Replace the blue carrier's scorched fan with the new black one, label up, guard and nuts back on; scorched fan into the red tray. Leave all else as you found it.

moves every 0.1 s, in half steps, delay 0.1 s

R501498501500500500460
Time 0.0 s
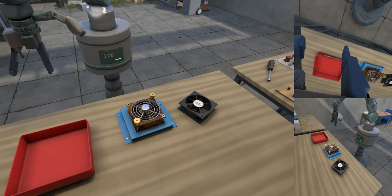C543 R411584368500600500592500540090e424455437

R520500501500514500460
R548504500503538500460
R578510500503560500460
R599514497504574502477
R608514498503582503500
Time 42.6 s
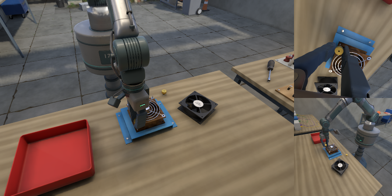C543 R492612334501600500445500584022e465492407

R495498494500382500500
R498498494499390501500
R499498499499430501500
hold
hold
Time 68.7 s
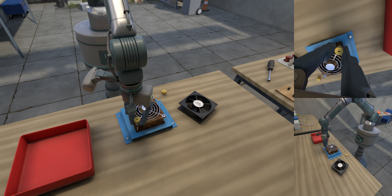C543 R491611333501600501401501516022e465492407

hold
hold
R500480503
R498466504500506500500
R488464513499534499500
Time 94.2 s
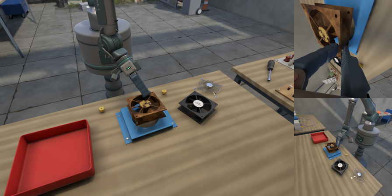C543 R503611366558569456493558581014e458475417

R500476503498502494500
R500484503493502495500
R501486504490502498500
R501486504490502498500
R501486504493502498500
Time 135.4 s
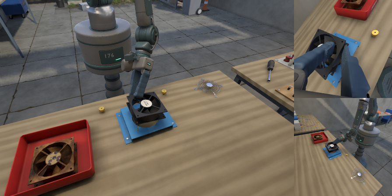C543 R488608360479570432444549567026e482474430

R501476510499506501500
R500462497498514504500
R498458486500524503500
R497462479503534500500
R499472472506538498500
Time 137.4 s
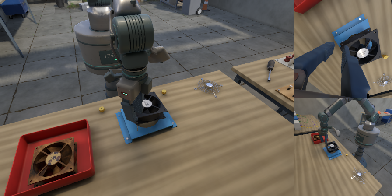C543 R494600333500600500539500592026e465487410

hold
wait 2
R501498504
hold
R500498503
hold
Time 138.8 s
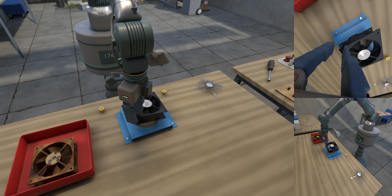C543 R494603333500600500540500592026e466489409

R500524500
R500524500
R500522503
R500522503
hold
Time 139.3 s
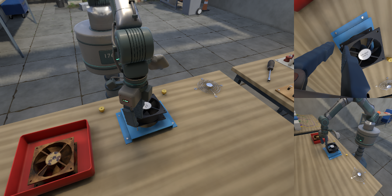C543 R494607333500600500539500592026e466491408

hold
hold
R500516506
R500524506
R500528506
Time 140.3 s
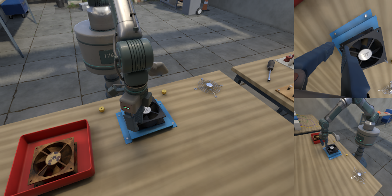C543 R494613332500600499539501592026e467494406

hold
R499514508
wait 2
R498504507503500500512
R498494507
R498476507
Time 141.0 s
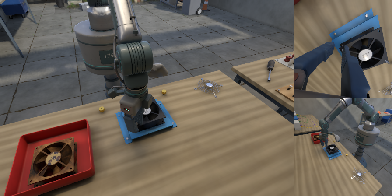C543 R494614332500600500539500592027e467496406

R504458507
R526462523494502500500
R550478541486502499500
R576490555482500498500
R593492562479500495500
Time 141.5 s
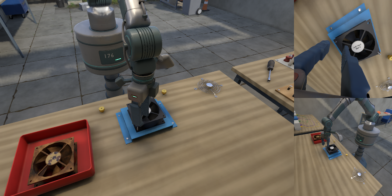C543 R501608339501600494540506591038e469488411

R604494566478500490500
R608494567478500485500
R608496570479498479500
R606496571482498476500
R605496576485502474500
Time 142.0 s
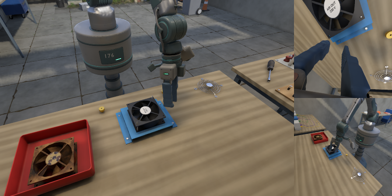C543 R530607356513596474542519589038e481478426

R602496578488506468500
R598496584491506465500
R597494588495504464500
R594496593498504464500
R592498600499504463500
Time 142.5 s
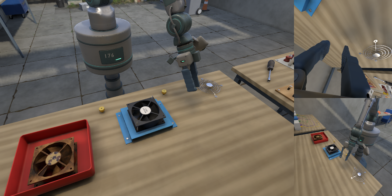C543 R555606375536587465549514586038e491474437

R590502602502502463500
R585508593503500465500
R573522577506498468500
R563532562507498472500
R547538547507498478500
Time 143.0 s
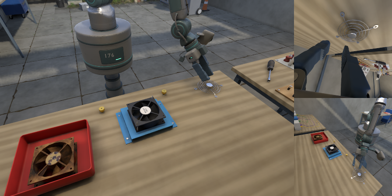C543 R580610401561571466553494585038e502478447

R535534533507498483500
R517520517503498489500
hold
hold
hold
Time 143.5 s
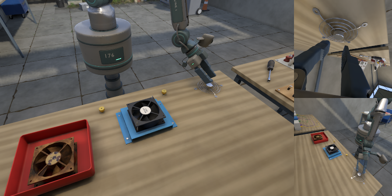C543 R586616407569565469551486585038e509486447

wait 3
R496496498
hold
hold
R499498501
hold
R500506500
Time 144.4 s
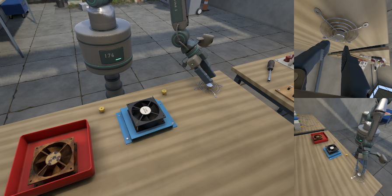C543 R586616407569566469551486585038e509486446

R506518498
R510528496
R510526496
R507520499
R504516499500500500500
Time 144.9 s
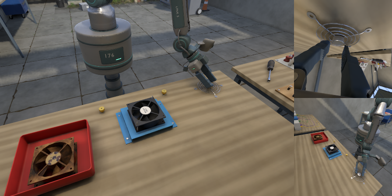C543 R589622406569566469551486585038e512492445

R501512499
hold
hold
R496500498500500500485
R495500497
hold
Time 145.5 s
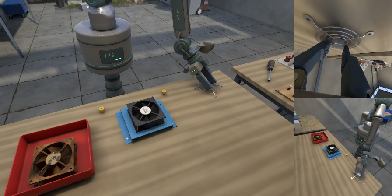C543 R589624405569566469551487585036e513494444

R497494500
R497478500
R497456500500500500492
R496440501
R497434500
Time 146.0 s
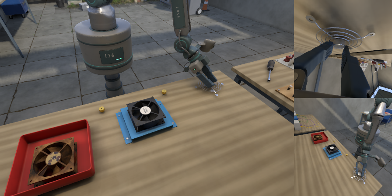C543 R589620405569566469551486585029e511491445

R497432500
R493434495
R474446477500506500500
R452464457500512500500
R434480441500516500500
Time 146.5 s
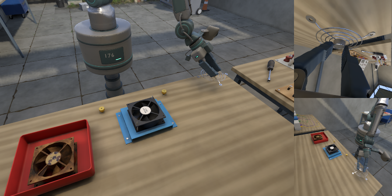C543 R587604403568566468553486584029e504478448

R423490429499518499500
R417498424500518500500
R415498426500520500500
R415496428500520500500
R413496433499520501500
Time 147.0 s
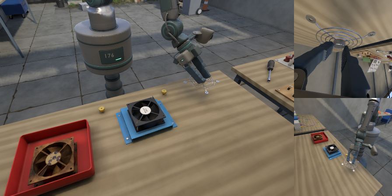C543 R567602384562566458565486575029e494475440

R409498434499520501500
R407498438500520500500
R406496439500520500500
R404496443499520501500
R401496446499520501500
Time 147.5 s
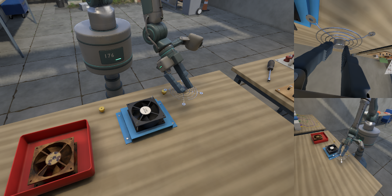C543 R543602366554566448577486562029e483473431

R401498449500520500500
R404498452500518500500
R409496455499516501500
R420496461499516501500
R432500469500514500500
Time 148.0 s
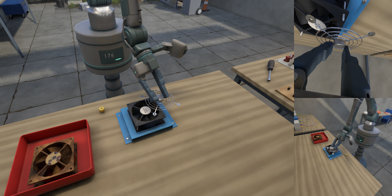C543 R520602354545566440586486550029e471472425

R452508479500510500500
R470514487500506500500
R488510495
R497502500
R500498503499500501500
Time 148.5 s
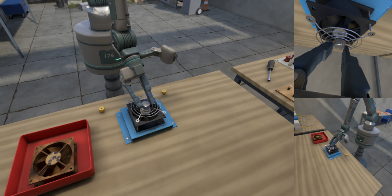C543 R506605347540566436590486541029e466474421

hold
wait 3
R500496503
R501496504
hold
hold
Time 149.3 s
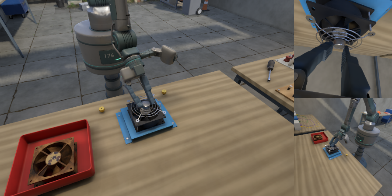C543 R506605347539566436590486542029e466474421

hold
R497500500
R494502500
R494500500499500499500
hold
hold
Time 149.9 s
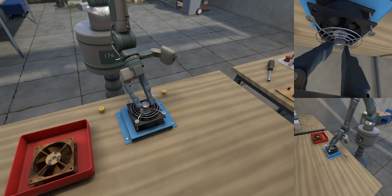C543 R506605347540565436590486542029e466474420

R500498503
hold
R500500503
R500502503501498501500
R500502503
R499502501
R499504501
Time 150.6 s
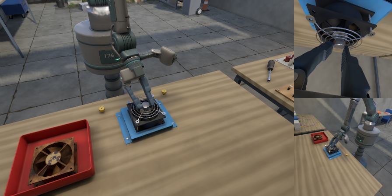C543 R506606347540566437590486542029e466475420

R499508501
R500508503
R500508503
R500508503
R499506501
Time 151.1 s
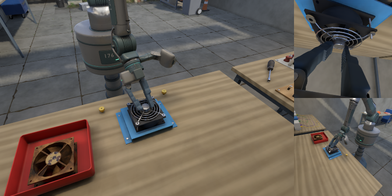C543 R506609347540566436590487542029e466477418

hold
hold
R501498501500500500510
R503496503
R503494503
R500494503
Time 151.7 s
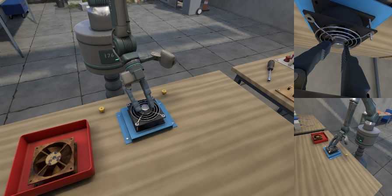C543 R506609347540566436590487542038e467477418

R500484503
R496476504501500501500
R471474510505500514500
R441476518508498527500
R415480525515494538500
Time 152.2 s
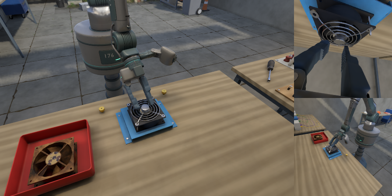C543 R504605348537569437590490542039e465473421

R396486528520490544500
R388494533527480546500
R385504536533472546500
R390520533537470542500
R401536530540470536500
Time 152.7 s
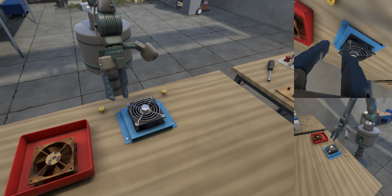C543 R477603355515589457582514556039e454463428

R419552526542470527500
R435560523540474518500
R453556520536482511500
R466546516529490506500
R482526510515496502500
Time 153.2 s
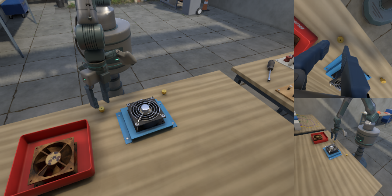C543 R458617362501600492562505578039e448472417

R495506507506500500500
R501496504
hold
hold
hold
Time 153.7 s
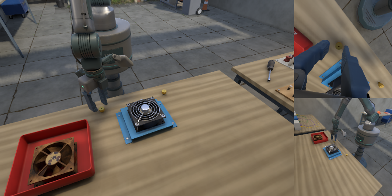C543 R455620363500600500561500579039e447476414

R500516503
R499534501
R500540500
R501530499
R500514503
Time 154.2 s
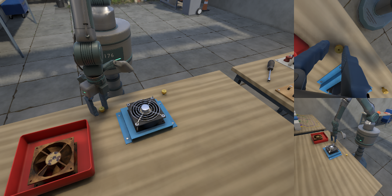C543 R455627363500600500561500579039e448480410

R500502503
hold
hold
R500498500500500500461
R499496499
hold
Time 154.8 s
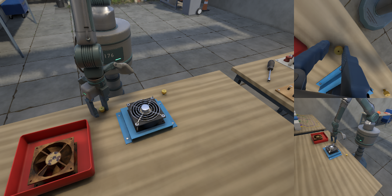C543 R455629362500600500561500579037e448482409

R499494501499498501500
R500476503500490500500
R501452501500478500500
R501430501500454500500
R506420498500432500500
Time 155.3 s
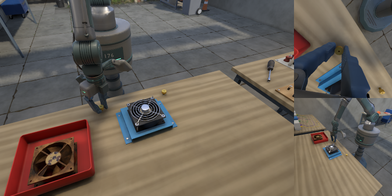C543 R455624362500600500554500584022e447478412

R524424482500418500500
R542438466499410501500
R561464451499404501500
R571484442500400500500
R577496439500398500500
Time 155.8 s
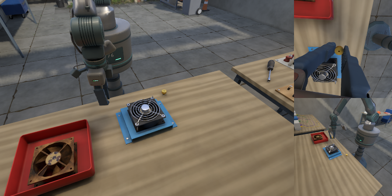C543 R463607355500600499480501598022e450472418

R576498441500398500500
R571498442499402499500
R567496446497410497500
R558496454496424498500
R546498462497436500500
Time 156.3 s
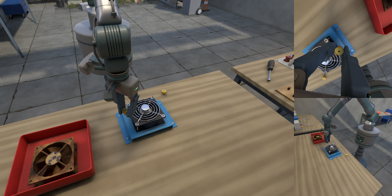C543 R481607340500600501414499550022e460484410

R533504474499452499500
R521510484500466500500
R509506495500482500500
hold
R499496501499500499500
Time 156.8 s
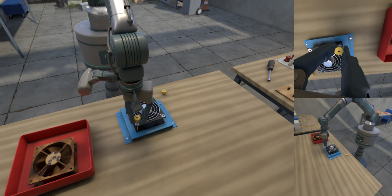C543 R491609332500600501400500504022e465492407

hold
hold
R498502504
R497504505
hold
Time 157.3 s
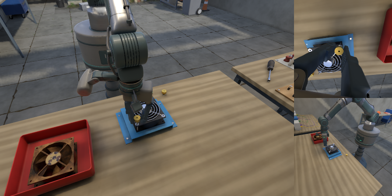C543 R491609332500600500400500504022e464492407

hold
R500498503
hold
hold
R500496503
R501496504
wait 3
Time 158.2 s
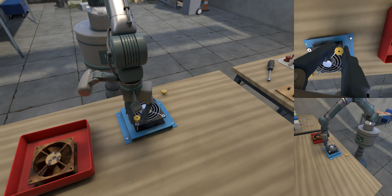C543 R491610333500600500400500504022e464492407

R497500503
R497504503
R500506503
R500504503
hold
hold
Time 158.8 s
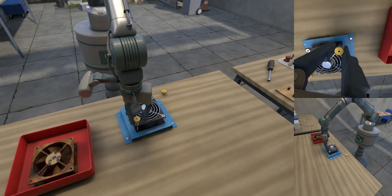C543 R491611333500600500400500504022e465492407

hold
R500502503
R500504503
R500504503
R500502503500508500500
R502500506500546500500
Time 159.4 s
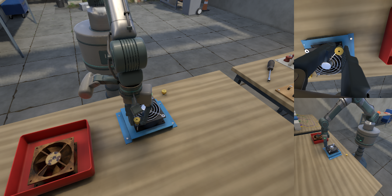C543 R491612333500600500400500504022e465493406

R504500510500588500500
R505500512500610500500
R506500510500612500500
R508500509500612500500
R508500506501612499500
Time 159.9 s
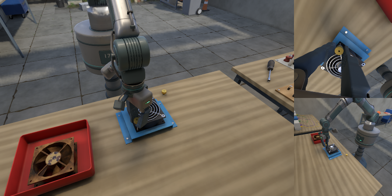C543 R492612334500600499438500579022e466492407

R510500505501612499500
R508500503501614499500
R508500501499614499500
R507500499499612499500
R506500498499612499500
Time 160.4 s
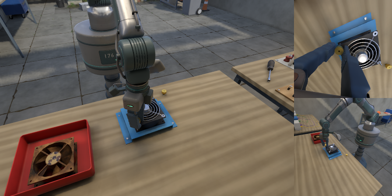C543 R495612334499600500539501592022e467493408

R504500496500614500500
R503500495500614500500
R500500494499612499500
R499500493497612500500
R498500494499614501500
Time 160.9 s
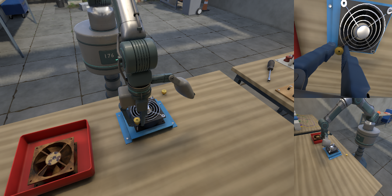C543 R496612332500600500599500512022e468495406

R495500494499614501500
R493500495499614501500
R492500497499614501500
R490500498499612501500
R490500501499612501500
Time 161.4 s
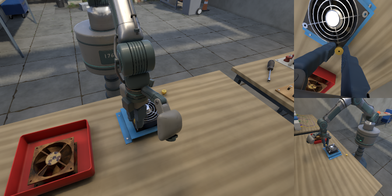C543 R495612330500600500566500425022e467497405

R489500502500612503500
R488500505501614501500
R490500506500614500500
R490500509501612501500
R492500509501604501500
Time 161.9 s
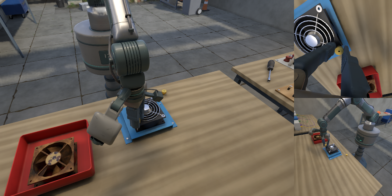C543 R492613330501600500457500410022e465496405

R494500508501566501500
R497500505501524501500
hold
hold
R497496500500498500516
R496494496500492500500
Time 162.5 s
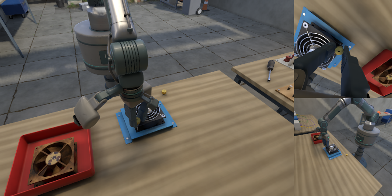C543 R491613330500600500425500434022e465495405

R499494493500452500500
R505494490500410500500
R512498495500390500500
R516498500500386500500
R515496502500386500500
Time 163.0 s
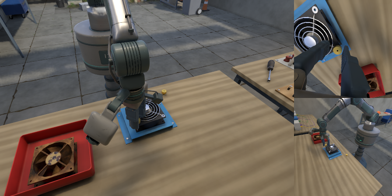C543 R492612328500600500471500404038e465497405

R514496504499388499500
R514496506500388497500
R512496511501386499500
R511498512500386500500
R508498515499388499500
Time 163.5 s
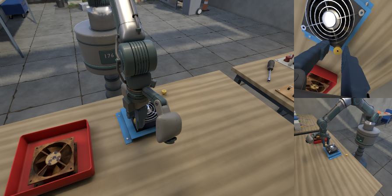C543 R496612330499600501570501429038e468497405

R505496517501388499500
R500496518501388499500
R498498518501388499500
R495498515501388499500
R492496515500388500500
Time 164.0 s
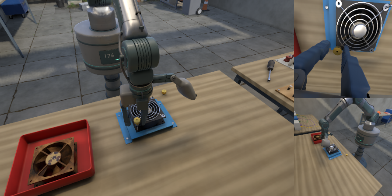C543 R497612333500600500597500526038e468494407

R489498512500388500500
R487498512501386501500
R485498508503386500500
R486496505501388499500
R483496502500388500500
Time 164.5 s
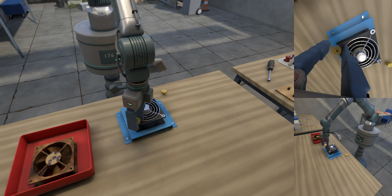C543 R495612336500600500524500597038e467491408

R485496498500388500500
R486498496500388500500
R489498494500388500500
R492498491499386501500
R495498488499386501500
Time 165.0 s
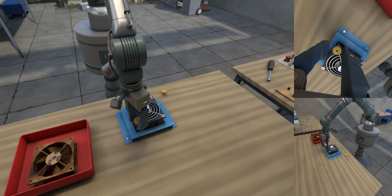C543 R491612335501600500428500569038e465491407

R498498491500396500500
R500496494500436500500
R499498499499476501500
hold
R500498503
